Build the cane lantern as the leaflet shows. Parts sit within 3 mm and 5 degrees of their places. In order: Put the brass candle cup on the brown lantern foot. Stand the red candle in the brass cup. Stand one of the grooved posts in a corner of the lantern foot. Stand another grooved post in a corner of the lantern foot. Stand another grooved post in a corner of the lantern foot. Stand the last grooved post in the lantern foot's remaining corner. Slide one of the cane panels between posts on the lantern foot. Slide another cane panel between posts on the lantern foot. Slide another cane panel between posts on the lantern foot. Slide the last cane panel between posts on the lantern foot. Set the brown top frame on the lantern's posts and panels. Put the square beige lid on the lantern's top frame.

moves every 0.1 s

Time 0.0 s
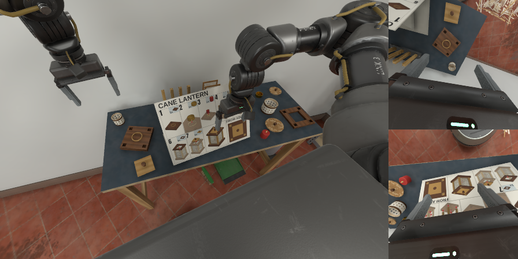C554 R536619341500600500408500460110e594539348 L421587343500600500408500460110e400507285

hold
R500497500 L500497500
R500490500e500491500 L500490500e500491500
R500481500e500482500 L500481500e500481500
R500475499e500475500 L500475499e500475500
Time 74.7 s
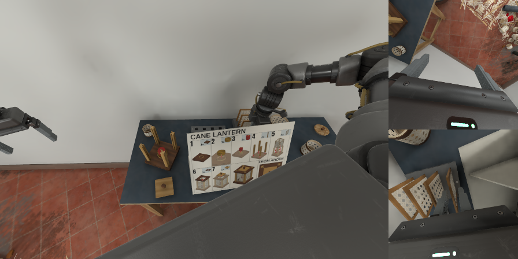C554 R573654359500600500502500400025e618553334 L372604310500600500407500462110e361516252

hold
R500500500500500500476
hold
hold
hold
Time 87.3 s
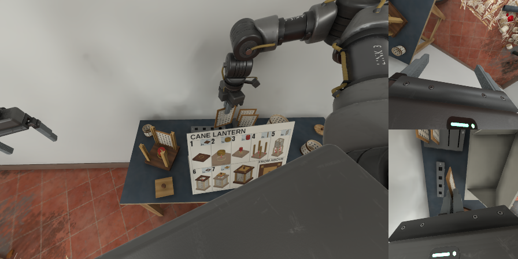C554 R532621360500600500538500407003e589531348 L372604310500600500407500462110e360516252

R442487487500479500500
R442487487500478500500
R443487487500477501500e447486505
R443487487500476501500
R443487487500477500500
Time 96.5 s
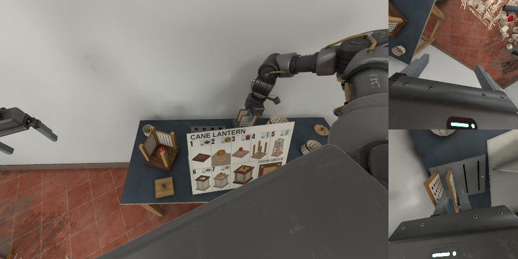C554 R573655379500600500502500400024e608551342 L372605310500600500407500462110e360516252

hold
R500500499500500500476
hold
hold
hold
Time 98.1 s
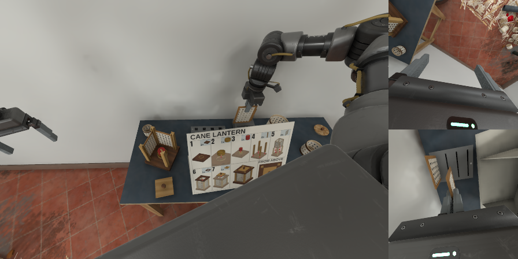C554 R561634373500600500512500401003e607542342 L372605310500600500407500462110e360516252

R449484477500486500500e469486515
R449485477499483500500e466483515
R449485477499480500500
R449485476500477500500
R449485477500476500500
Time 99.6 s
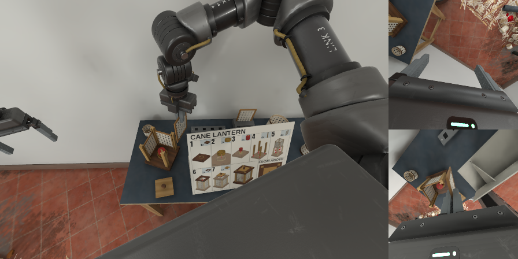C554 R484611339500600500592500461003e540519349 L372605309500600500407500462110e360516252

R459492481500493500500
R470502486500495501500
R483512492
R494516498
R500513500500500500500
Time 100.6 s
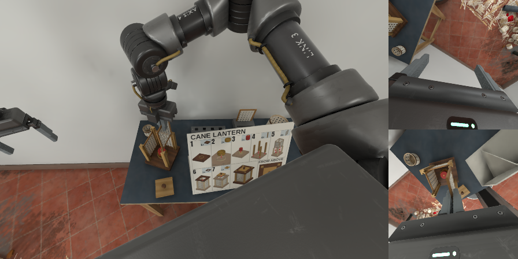C554 R471615333500600500595500468003e526522346 L372605310500600500407500462110e361516252

R501501500
R501502499
R500503499
R500504500
R500504500
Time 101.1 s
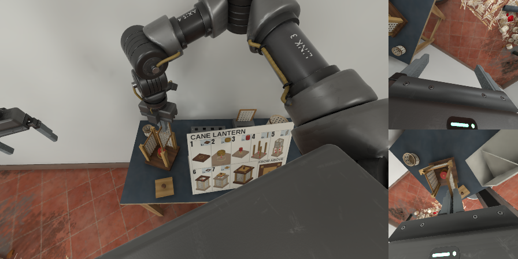C554 R471616333500600500595500468003e526522346 L372605310500600500407500462110e360516252

R500504500
R500504500
R500504500
R500503500
hold
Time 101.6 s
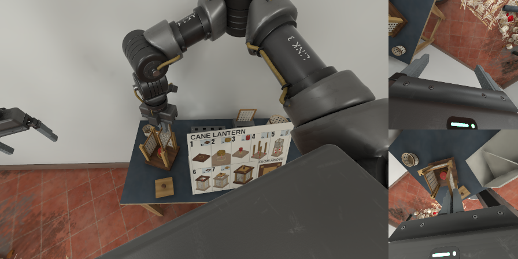C554 R471618333500600500595500468003e525524347 L372605310500600500407500462110e360516252

hold
hold
R500507499
R500516499
R501530499
R500540500
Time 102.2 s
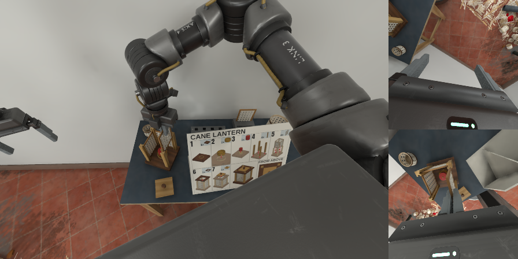C554 R471624333500600500595500468003e524528348 L372605310500600500407500462110e360516252

R500546500e492531504
R500546500
R501544500
R501541499
R501530500
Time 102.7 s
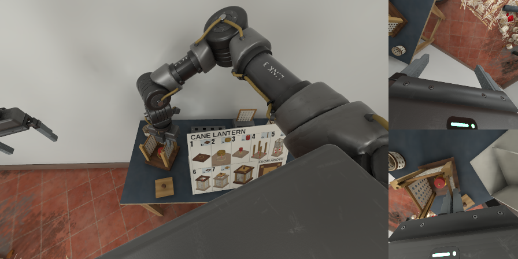C554 R471647333500600500595500468003e520545349 L372605310500600500407500462110e360516252

R500519500
hold
hold
R500500500
hold
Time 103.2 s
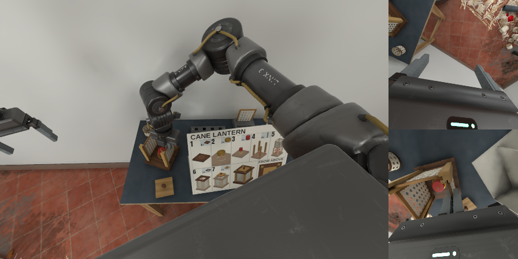C554 R471652333500600500595500468003e519549349 L372605310500600500407500462110e360516252

hold
R501500500500500500521
hold
hold
R500500500
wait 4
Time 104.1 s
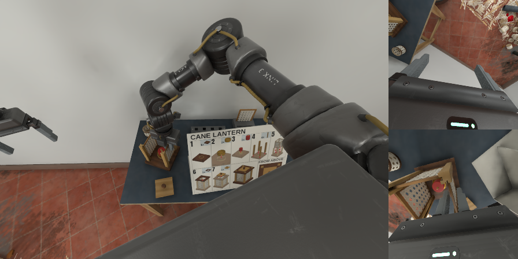C554 R471652333500600500595500468024e520549349 L372605310500600500407500462110e360516252

hold
hold
R500496500
R500489500
R501477500
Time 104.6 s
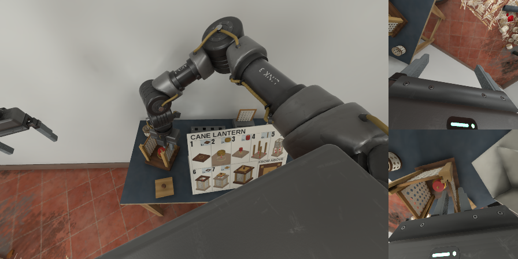C554 R471650333500600500595500468024e520548349 L372605309500600500407500462110e360516252

R502463501500501500500e507470500
R508455504500504500500e514464501
R518454510500506500500e526464504
R530462516500508500500e537471507
R541473523499509500500e547480509
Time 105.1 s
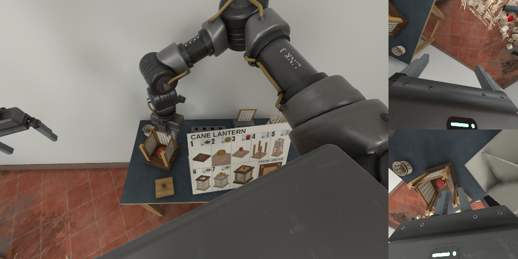C554 R476632336500600500593500463024e530532351 L372605310500600500407500462110e361516252

R548486527499512500500e552489509
R550495528499514500500
R551501528500517499500
R550505527500519499500
R550508527500522499500
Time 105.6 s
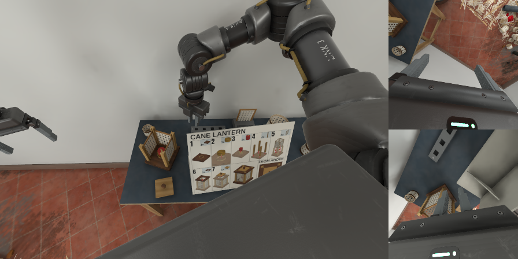C554 R502627350500600500579500439024e556530354 L372604310500600500407500462110e360516252

R550509527500524500500e549508499
R549509528501524500500e546508497
R550509528501525500500e545506494
R550510527500524500500
R550509527500524500500
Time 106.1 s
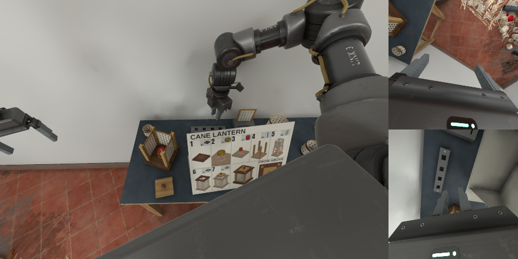C554 R527632364499600500547500412024e580534352 L372605309500600500407500462110e360516252

R550509527500522499500
R550509527500520499500
R550509528500518500500
R549509528500515500500e526506490
R549509528501512500500
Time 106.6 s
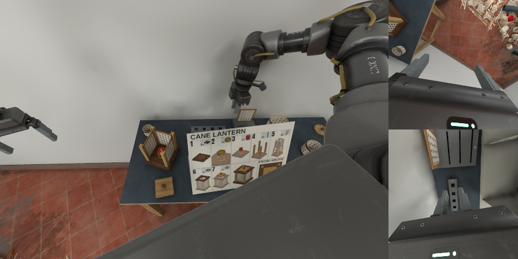C554 R549636376500600499518499402024e597539347 L372605310500600500407500462110e360516252

R549509528501510499500
R545511524501508499500e517517493
R537514520500506500500e510515496
R525522513500504500500e505515499
R511531507
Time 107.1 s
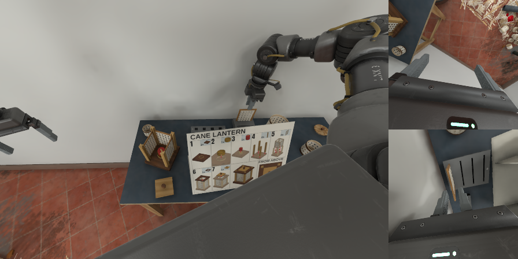C554 R571642388499600499503499400024e603546344 L372605309500600500407500462110e360516252

R502534502
R499527500
R499516500
R500507499
hold
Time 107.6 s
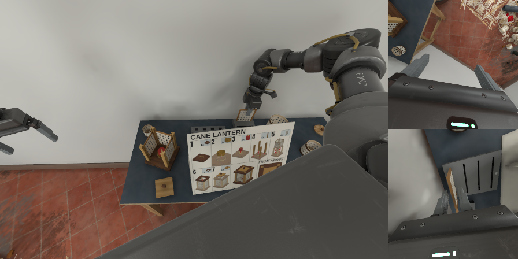C554 R573655389500600499502499400024e601553346 L372605309500600500407500462110e360516252

hold
hold
R499499500500500500476
hold
R500500500
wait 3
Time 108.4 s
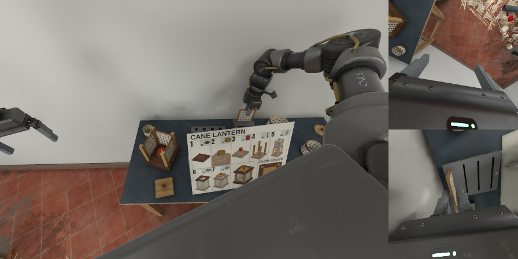C554 R573655389500600500502500400022e601553346 L372605310500600500407500462110e360516252

hold
hold
R500498500
R500493500
R500484500
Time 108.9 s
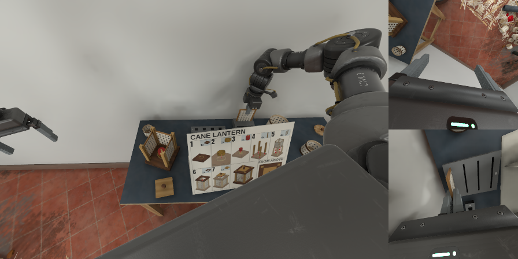C554 R573654389500600500502500400003e601552346 L372605309500600500407500462110e360516252

R499470499
R496457498
R487453493500501500500e504475496
R476455487500502500500e499475498
R465463480e493479501
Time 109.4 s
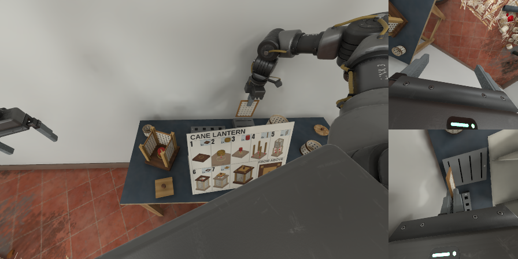C554 R568635386500600500501500400003e604542344 L372605310500600500407500462110e360516252

R458472477499502500500e488484504
R453480474499503500500
R451484474500504500500
R450487472500504500500e473485510
R450488473499504500500e469480510
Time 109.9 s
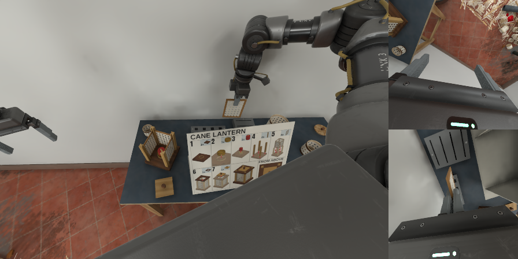C554 R545624374500600501495501400003e595535347 L372604310500600500407500462110e360516252

R450488472499504500500e465483510
R450488472499505500500e464489510
R450488472500506501500e462492509
R450488473500506501500e458485506
R451489473500506500500e452479503
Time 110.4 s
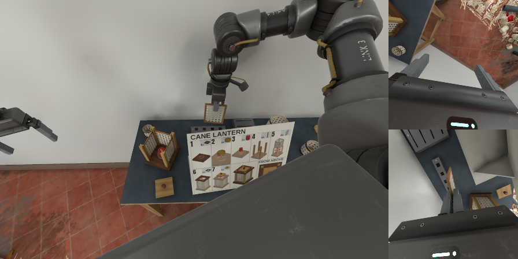C554 R523619362500600500487500401003e576528351 L372605310500600500407500462110e361516252

R450488473499506500500e451480501
R450488472499506500500
R450488472500506501500
R451488473500505501500
R451488473500505501500
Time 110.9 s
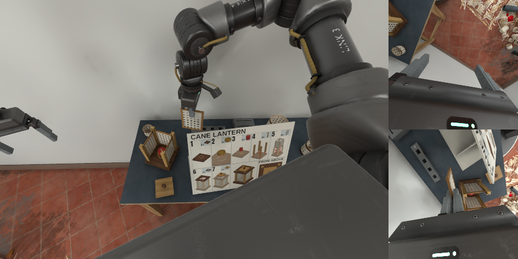C554 R495612347500600500477500403003e552521351 L372605310500600500407500462110e361516252

R450488473500504500500
R451488473500504500500e450491487
R450488472500503500500e451490484
R451488473500502500500e453492482
R452492474500502501500e453497481
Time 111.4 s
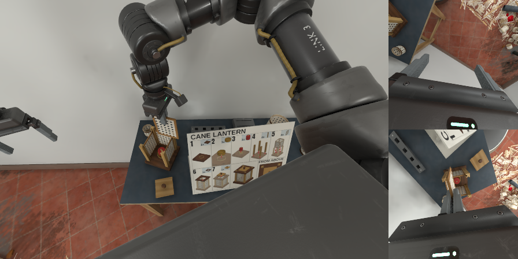C554 R471606334501600500471500404003e527517345 L372605310500600500407500462110e361516252

R455498475500502501500e456501481
R467511481
R479520488
R491523495
R497520499
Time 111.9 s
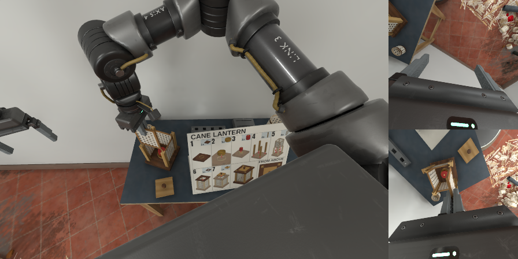C554 R456611326500600500469500405003e512521340 L372605310500600500407500462110e361516252

R501512501500501500500
hold
R500499500500500500500
R500499499
hold
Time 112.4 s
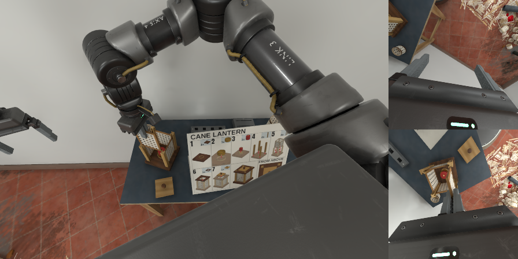C554 R455615325500600500469500405003e511524340 L372605310500600500407500462110e361516252

hold
R500501499
R500503499
R500504499
R500504500
R500504500
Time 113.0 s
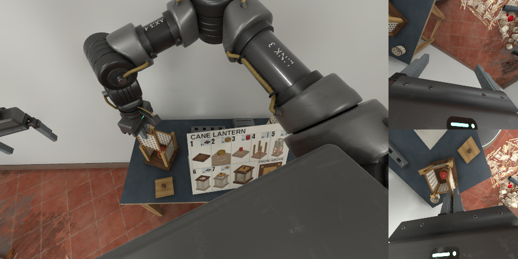C554 R455616325500600500469500405003e510525340 L372605310500600500407500462110e361516252

R501505500
R501505500
hold
R500501500
hold
hold
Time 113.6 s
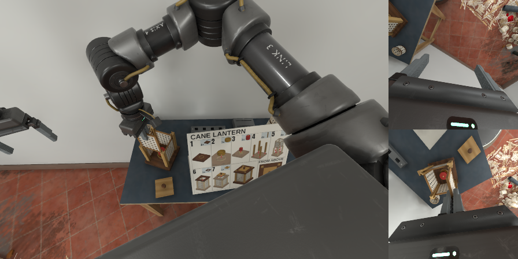C554 R455618325500600500469500405003e510526340 L372605310500600500407500462110e361516252

R500507500
R500517500
R500530500
R500539500e494526503
R500545500e492531502
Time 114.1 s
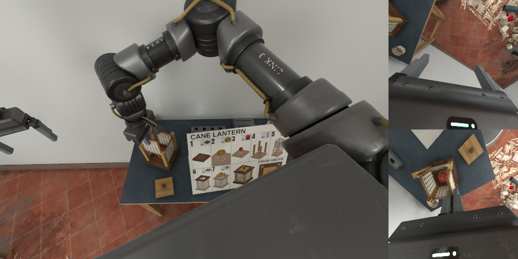C554 R455628325500600500469500405003e508534341 L372605310500600500407500462110e360516252

R500546500e492532501
R500545499e494532501
R500541500e495530500
R501530500e497521500
R500518500
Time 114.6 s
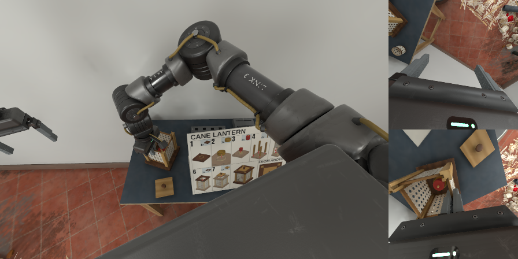C554 R455649325500600500469500405003e505548341 L372605309500600500407500462110e361516252

R500508500
hold
hold
R500500499500501500540
R500500500500501500540
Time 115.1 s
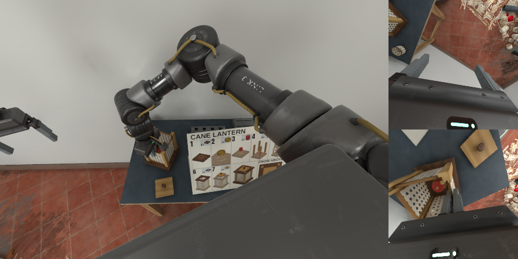C554 R455651325500600500468500405003e504550341 L372605310500600500407500462110e360516252

R501500500500500500540
R501500500499500500540
hold
R500500500500500501500
hold
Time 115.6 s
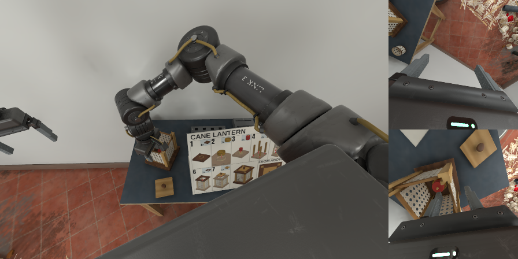C554 R455652325500600500468500405054e505550341 L372605310500600500407500462110e360516252

hold
R500495500
R500488500
R501476501
R503463502500498499500
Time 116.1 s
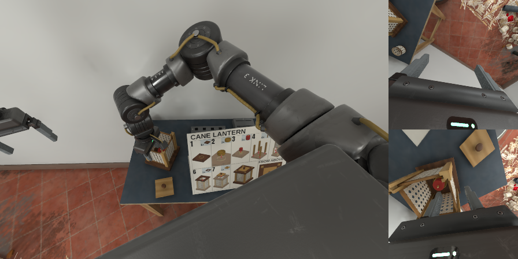C554 R455649325499600500468500405054e506547342 L372605310500600500407500462110e361516252

R511456508500497500500
R523461517500496500500
R535473526500494500500e537475515
R544485532500493499500e544481517
R550495533500492500500e549489517
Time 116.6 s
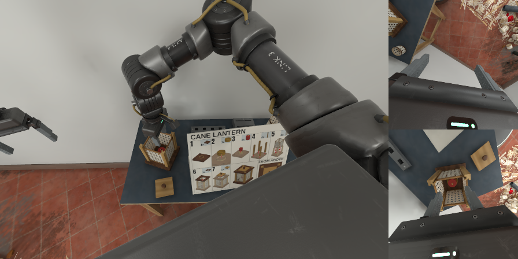C554 R466631333500600500475500403054e521533348 L372605310500600500407500462110e361516252

R553501530499492500500e551495516
R554504526500490500500e553497514
R555505523500489499500e552498511
R558506520500487499500e554500508
R558506518500486500500e556501505
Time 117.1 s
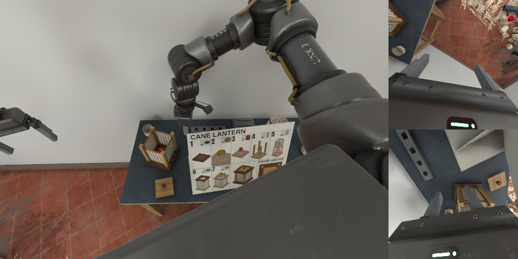C554 R495632347500600500494500400054e547532354 L372605310500600500407500462110e360516252

R559507517500485500500e556501502
R559507516500484500500e554501498
R558508514500482499500e556507496
R559508513500480499500e561515493
R559508512500479500500e564522489
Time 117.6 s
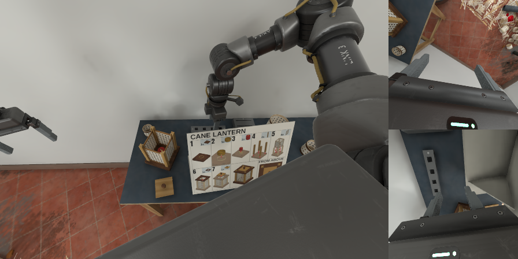C554 R524636355500600500523500403054e577534353 L372604310500600500407500462110e361516252

R559508512500479500500e561519485
R559508511501478500500e553512482
R559509510501477499500e551512479
R559509508500477499500e552515475
R560509506500476499500
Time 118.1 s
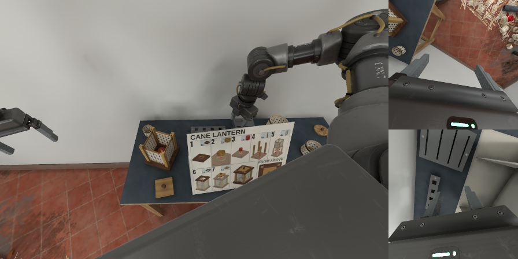C554 R551640360500600500555500416054e605543343 L372605310500600500407500462110e360516252

R559508505500476500500
R561509502500477500500
R560509500500478500500
R560508497501478500500
R559508494501479500500
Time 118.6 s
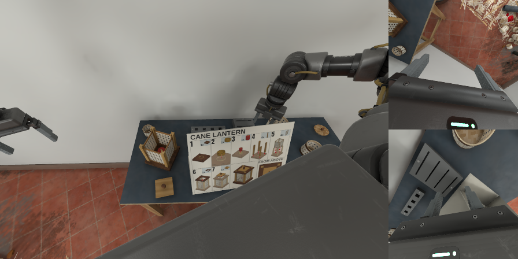C554 R584645361499600499585500447054e626548326 L372605310500600500407500462110e360516252

R559509490501481499500
R559509487500482499500
R558509484500483499500
R557508481500484500500
R556508477500486500500
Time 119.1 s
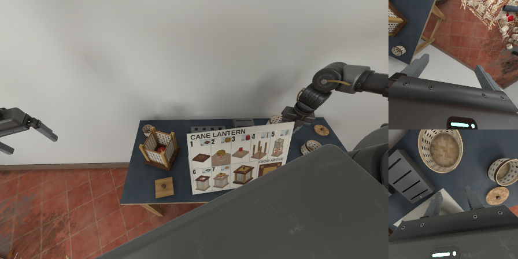C554 R613650354500600500597500475054e640554306 L372605309500600500407500462110e360516252

R555508473500488500500
R552508470500489499500
R551508468500490499500
R550508467500491499500
R549508466500493500500
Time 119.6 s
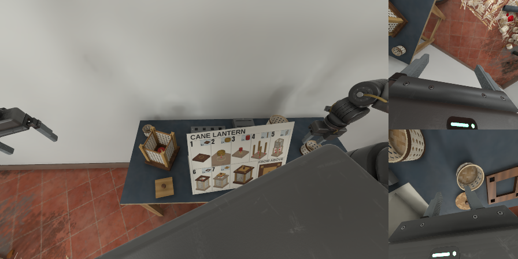C554 R639654339500600500600500493054e648559285 L372605310500600500407500462110e360516252

R548508465500493500500
R548509465500494500500
R548512466e503501472
R544520468500498499500e502506481
R538528473
